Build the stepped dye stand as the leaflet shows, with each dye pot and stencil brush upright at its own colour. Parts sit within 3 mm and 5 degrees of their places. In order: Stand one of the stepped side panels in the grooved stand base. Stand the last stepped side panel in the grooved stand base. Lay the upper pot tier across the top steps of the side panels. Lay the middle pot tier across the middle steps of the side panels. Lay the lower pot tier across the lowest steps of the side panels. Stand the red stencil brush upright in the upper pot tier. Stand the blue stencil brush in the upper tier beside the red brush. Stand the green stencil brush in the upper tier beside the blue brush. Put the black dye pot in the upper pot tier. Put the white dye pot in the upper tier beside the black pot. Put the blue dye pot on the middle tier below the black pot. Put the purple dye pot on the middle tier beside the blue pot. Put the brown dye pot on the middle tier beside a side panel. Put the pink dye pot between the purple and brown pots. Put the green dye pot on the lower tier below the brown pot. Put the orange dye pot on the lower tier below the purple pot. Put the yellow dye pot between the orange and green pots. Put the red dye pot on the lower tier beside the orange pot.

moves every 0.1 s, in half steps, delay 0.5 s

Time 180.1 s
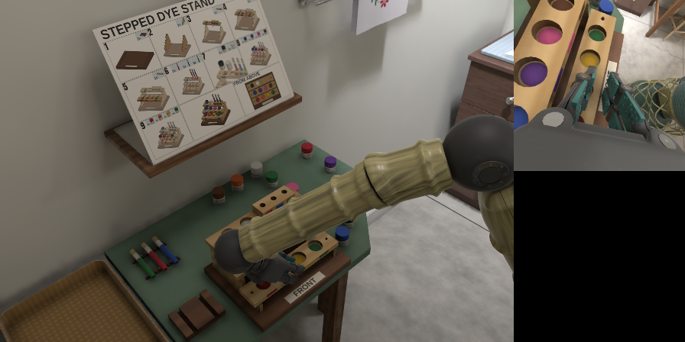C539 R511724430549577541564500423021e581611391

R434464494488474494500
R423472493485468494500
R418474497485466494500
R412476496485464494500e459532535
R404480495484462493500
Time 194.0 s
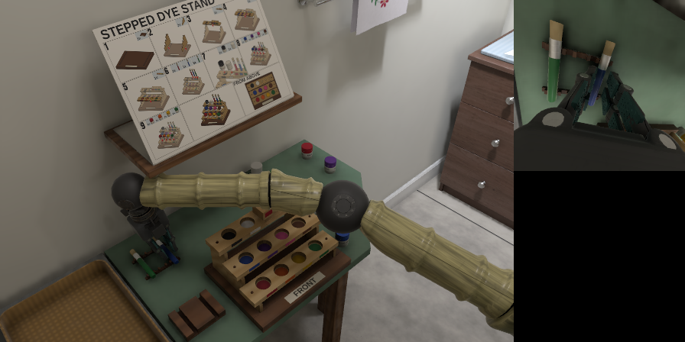C539 R429738462516598514574479564021e539680437

hold
hold
hold
hold
hold
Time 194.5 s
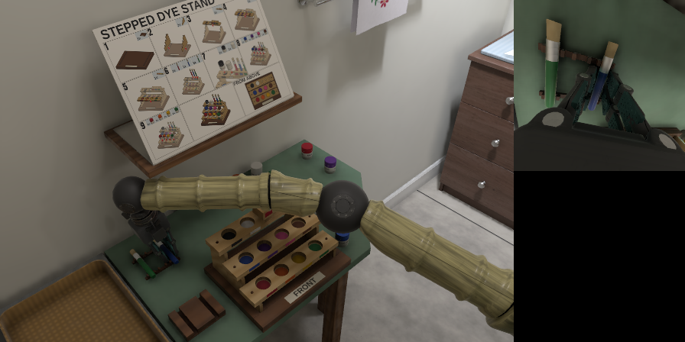C539 R429740462516598514574479564021e539680437

R500486500
R502474499
R507470497504500499500
R513478497512500498500
R523490494519498498500e524458511
R532494489523498497500
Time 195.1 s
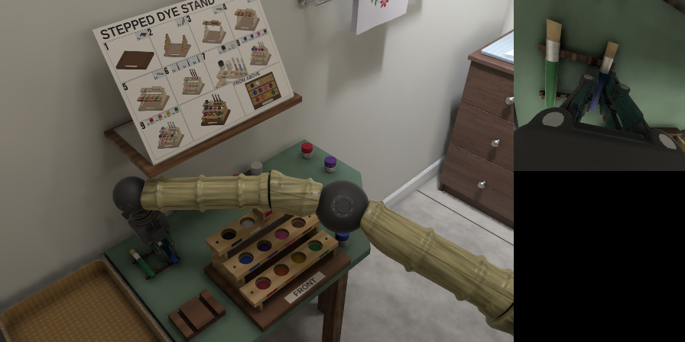C539 R429740462516598514574479564013e539680437

R540496489526498497500
R544494491527498499500
R546484496525498503500
R547468504521498507500
R549444510517498512500e565426517
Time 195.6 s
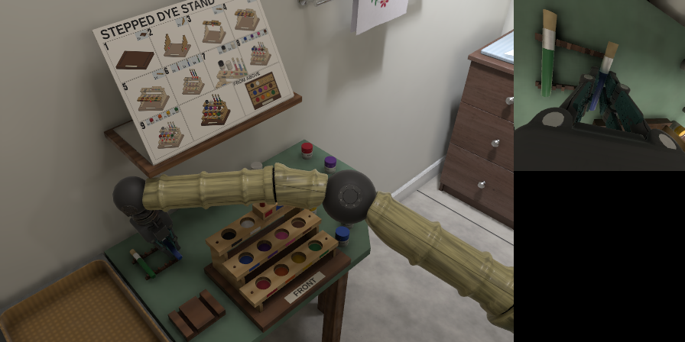C539 R434734461517595526573470561013e544670438

R553422519515498519500e582418522
R559412522516498523500e593412517
R562412522517498525500e598414513
R564416523522498524500e599420508
R568422524523498522500e599428502
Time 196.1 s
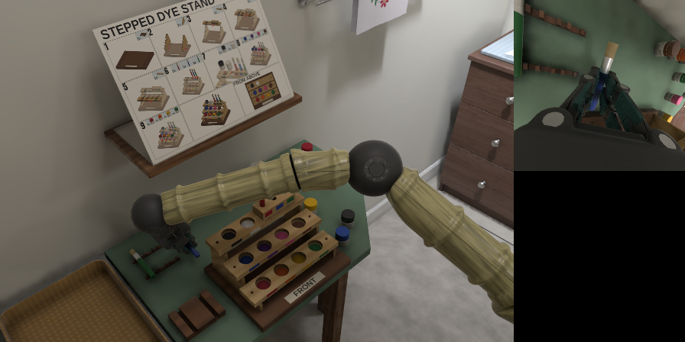C539 R447727461512587547574460555013e558651440

R566426524520500522500e594436499
R560426524518500522500e588446498
R558426525518498522500e590452497
R563426524520498522500e593456497
R559434519519500521500
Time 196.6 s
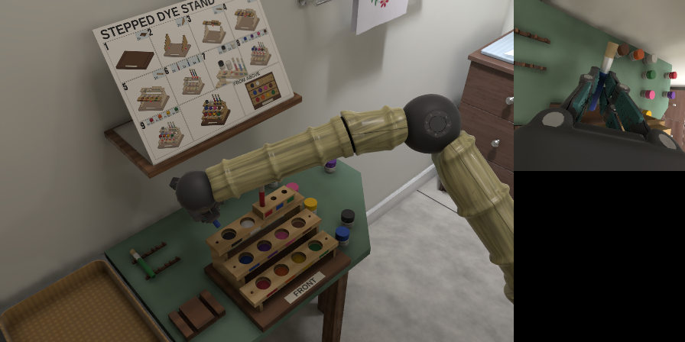C539 R464704467491577563581468550013e585628443

R553450514515500519500
R553462511517500517500
R559468509517500517500e570478498
R559478504517498517500e568484499
R555490502517498517500e560486495
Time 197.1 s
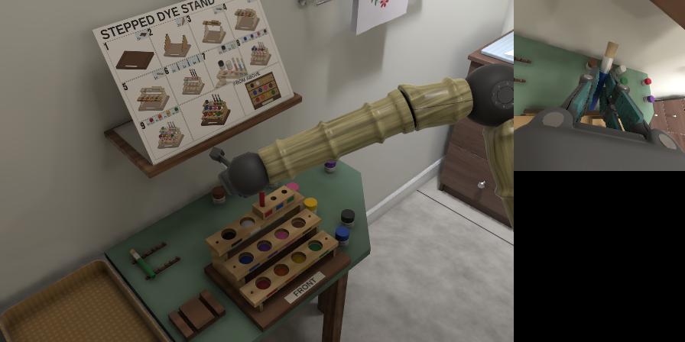C539 R479686473476563574585477547013e606617443

R549500497517500517500e545488492
R538508490517500517500e527490491
R526524484518502516500e500492487
R517536479519502518500e477496485
R505542478517500515500e464500488
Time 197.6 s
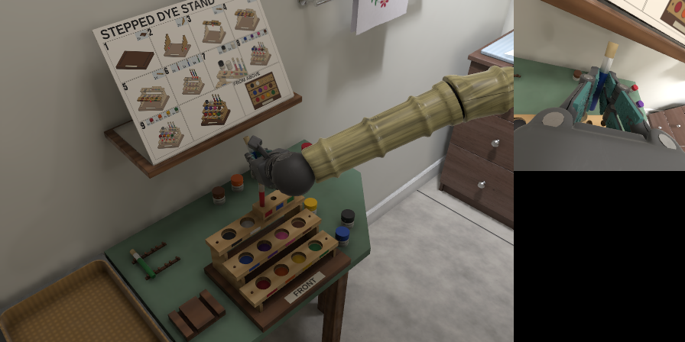C539 R496678476465544583588486545013e629610441

R499542483510500510500e461502493
R498532491507500505500e470504498
R497520497
R499510498500500500500
R500504497
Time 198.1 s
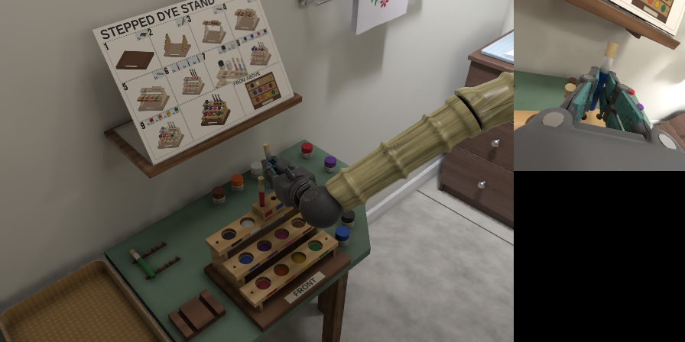C539 R503685471459524588590493544013e628608438

hold
hold
hold
R500504500
R500510500
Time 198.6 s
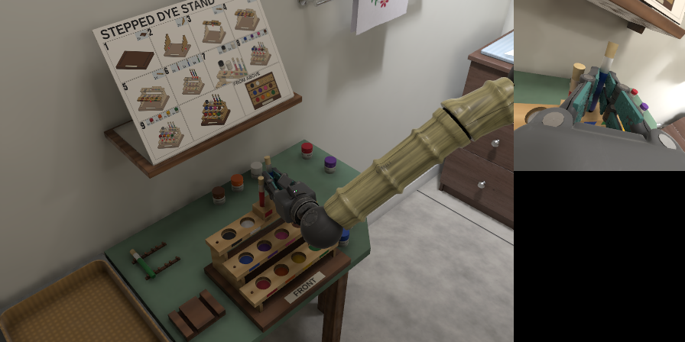C539 R502690470459520589590494543013e623609438

R498512501500500497500
R497508503
R495504504500500500500
R497502505
R498502504501500502500
R500502500505500503500
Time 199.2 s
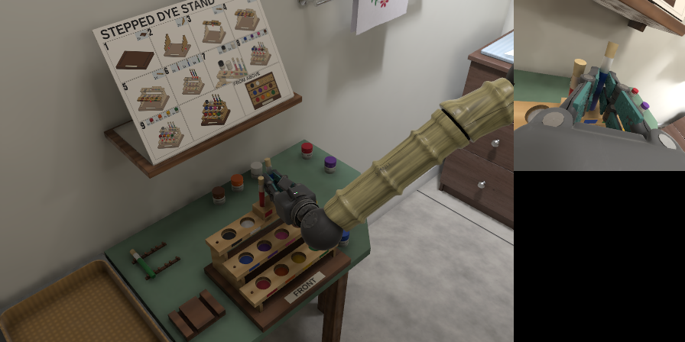C539 R502692470459521589590493543013e622609438

R503506495512500508500
R507510492517500515500e471506495
R508512491518500516500e463508496
R508516491516500513500e462508494
R504518492510500510500
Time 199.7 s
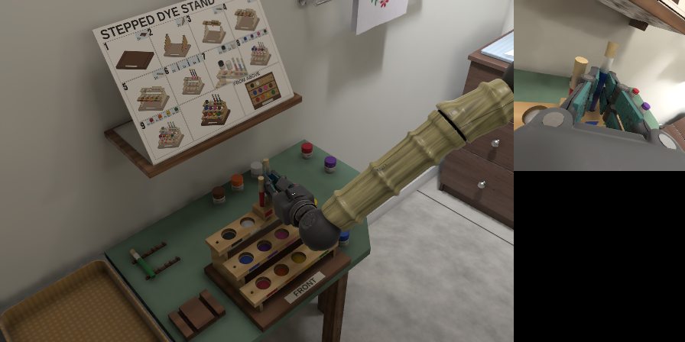C539 R502692471458519589590494543013e621609438

R502518496
R502514499
R502508499
hold
hold
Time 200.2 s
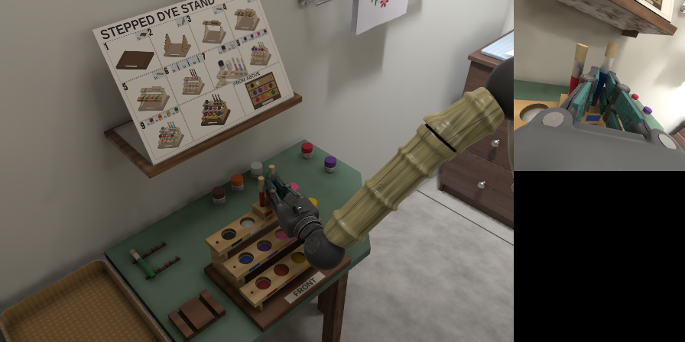C539 R503696469457502590590499543013e613611437

hold
R500500500502500499510
R500498500502500499508
R499498498500500500500
hold
hold
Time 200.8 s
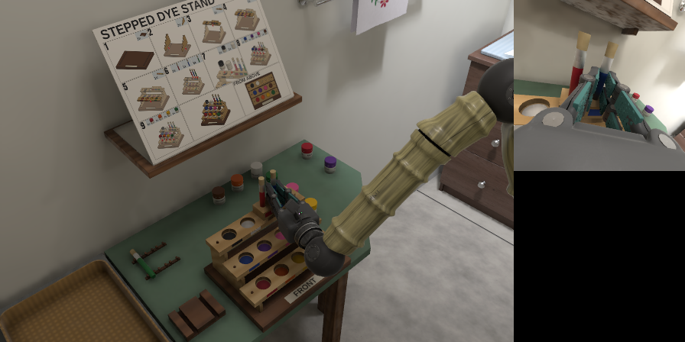C539 R504699469457501590590499543013e611612437

hold
R504498492
R511494478
R514492466e507492487
R511490460499500498500e507492487
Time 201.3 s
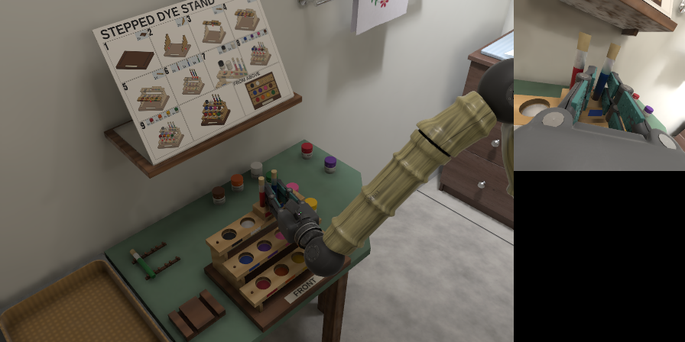C539 R503698469457501590590499543021e611611436

R499490460495500497500e505490483
R480488459489500493500e501490482
R459490461484500487500e494496487
R437494469481498482500e485504494
R422500476477498480500e474510503
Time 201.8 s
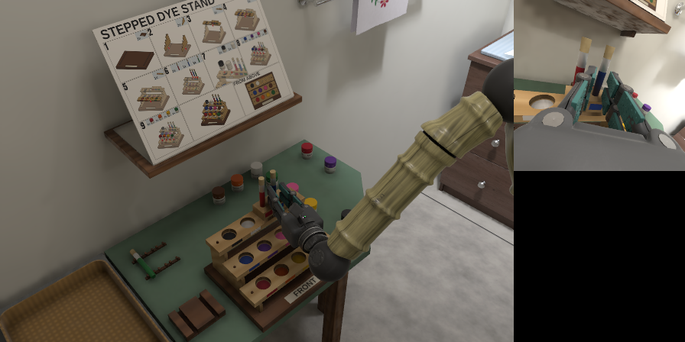C539 R506697463457501590590498543021e612610434

R415508484474498480500e465518510
R410516493472496479500e457526519
R403522498470496478500e449534526
R403526501470496478500e441540529
R409528501470496478500e439546529
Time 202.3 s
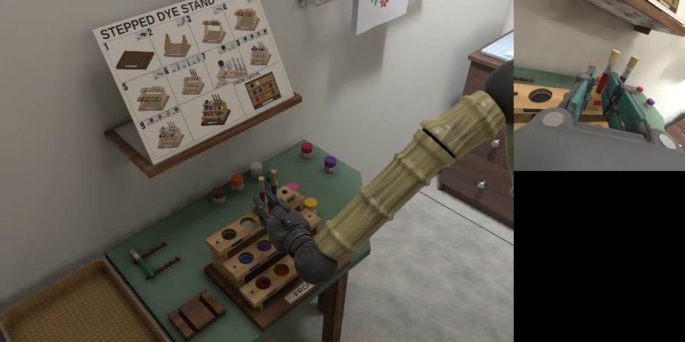C539 R493695454458521588590494544021e609610431

R413532501472496479500e437550527
R416538498472496479500e430556525
R418544494471496480500e428560522
R423546493471498480500e427566520
R424550492471498480500e423574516
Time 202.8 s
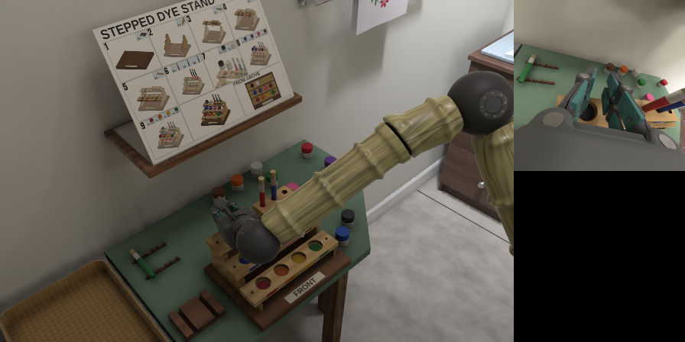C539 R468701452464552578587488548021e593619437

R420556487470496478500e415584509
R416560485468496477500e409594501
R418560487466496476500e404604492
R422560489465496479500e406610486
R428556494467496481500e410616477
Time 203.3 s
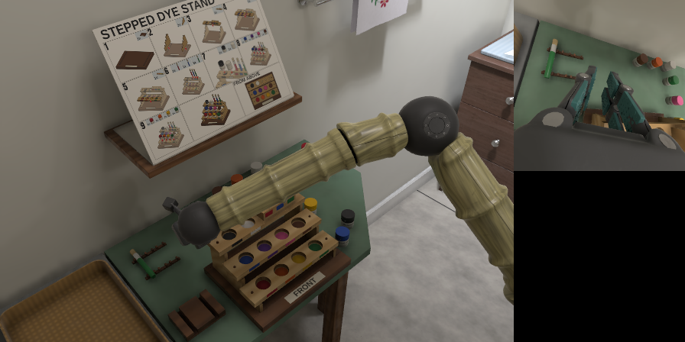C539 R446713451476577559583484553021e573636442

R440548499466496484500e422608470
R457536507468498489500e441590471
R472516513472498494500e460572479
R484500515475496497500e472554484
R491494515479498499500e483540488
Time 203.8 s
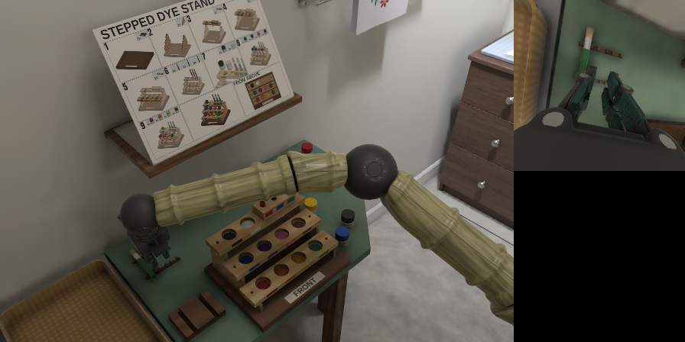C539 R424729447495595530578485561021e547666438

R496494511487498500500
R499494506493500501500
hold
R501498502
hold
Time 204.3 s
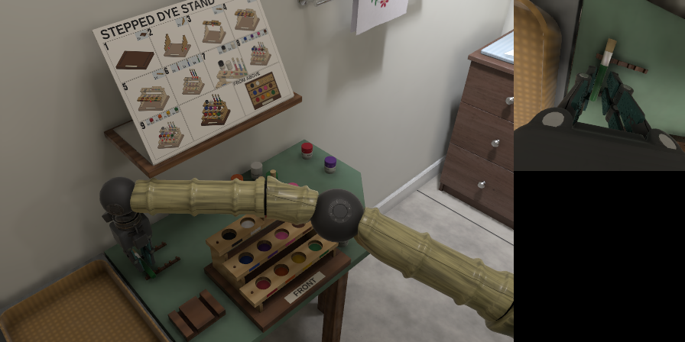C539 R417733450501600504575497566021e535685432

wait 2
R500510500
R500522500500502500500
R498530501
R498528501
R500518500
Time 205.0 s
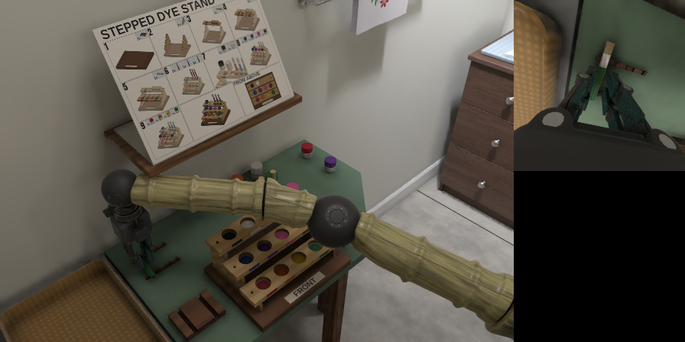C539 R416733451500600500575499566021e535686432

R502508499
R502502499
hold
hold
R499500498500500500479
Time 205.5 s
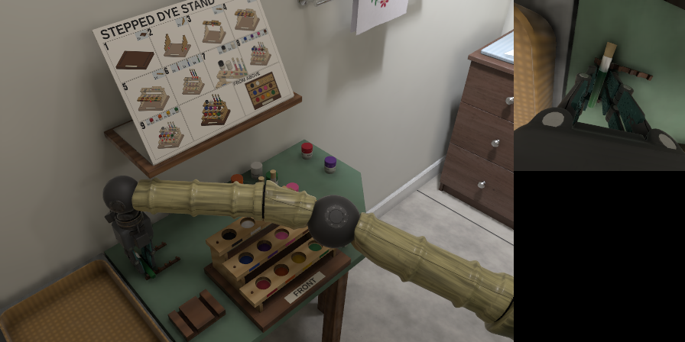C539 R416739451501600500576499565021e535688434

hold
R500500500
hold
hold
hold
R500486500
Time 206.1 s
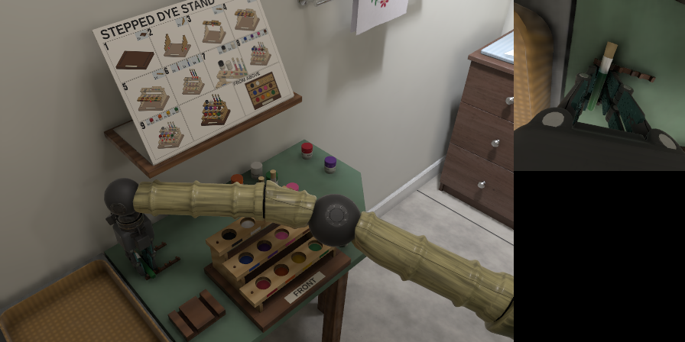C539 R416740451500600500576499565017e535688434

R501472502
R507472499504500502500
R516482495509500505500
R531492493512500508500
R541498493516502510500
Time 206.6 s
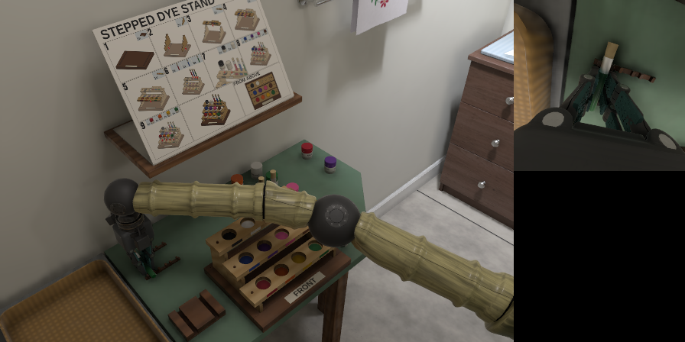C539 R416739451501600500576499565013e535688434

R548500492517502512500
R551500493520502512500e569436547
R556486499520502512500
R558468505519502511500
R560438514519502511500
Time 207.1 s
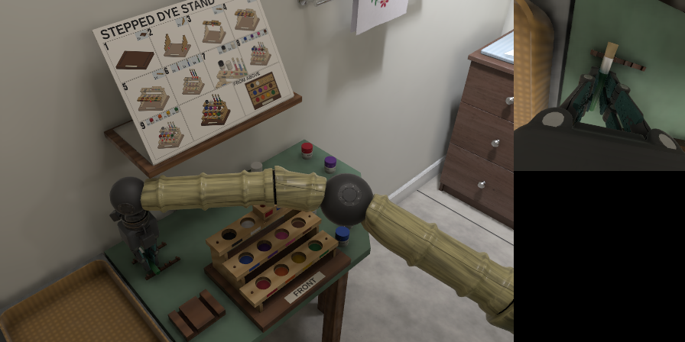C539 R422735450495599510576497564013e546674444

R563418524519502511500e577424515
R566408531519502511500e581428514
R567410536520504512500e583430510
R570422536523504512500e585434506
R573432536524504511500e583440505
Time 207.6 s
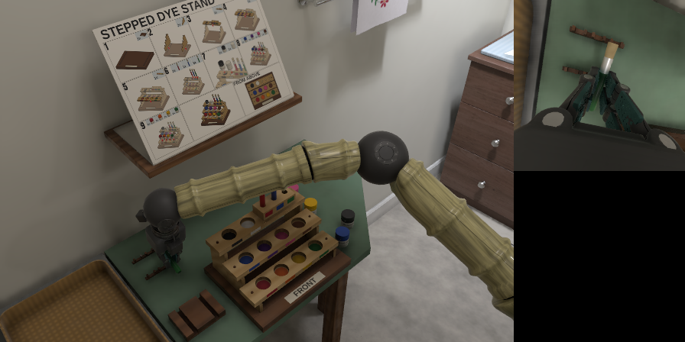C539 R437728451483594529578495562013e565655452

R571440538523504512500e582446503
R570438539523504512500e582450500
R571432540523506512500e584456499
R575426542523506512500e587458499
R571434538522504511500e581464499
